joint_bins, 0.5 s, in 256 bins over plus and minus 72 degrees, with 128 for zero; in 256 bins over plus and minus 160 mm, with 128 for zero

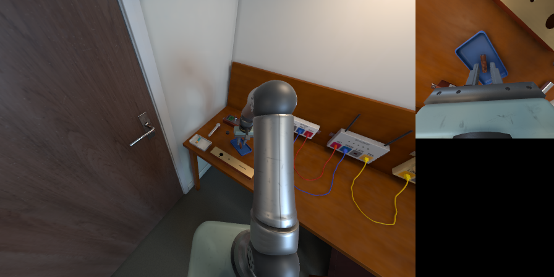R joints -8 41 -10 98 9 42 -11, 581 10 798, 0 0 -100, -9 100 0, 24. Torso joints 450. Camera 11 158 1459, 66 7 -75, 10 -99 0

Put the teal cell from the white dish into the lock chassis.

110 127 124 122 130 136 158 56 128
